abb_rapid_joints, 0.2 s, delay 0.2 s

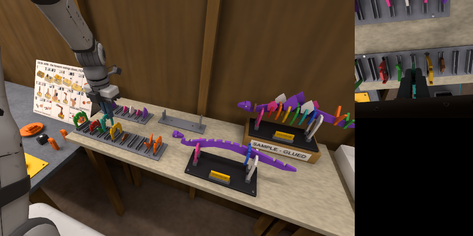R joints -30 30 110 0 40 30, 491 253 92, 0 0 -100, 0 -100 0, 5. Torso joints 505. Base. Camera 109 -178 471, 74 29 -61, 37 -93 1
MoveAbsJ [-30.4,30.2,110.0,0.2,39.8,30.2], vmax, fine, tool0;
g_MoveTo 5.4;
Set_torso [505.0];
Set_base [0.0,0.0,0.0];

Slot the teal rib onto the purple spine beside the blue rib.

MoveAbsJ [-24.5,22.6,112.9,0.2,44.8,24.4], vmax, fine, tool0;
g_MoveTo 0.4;
Set_base [0.1,0.0,0.0];
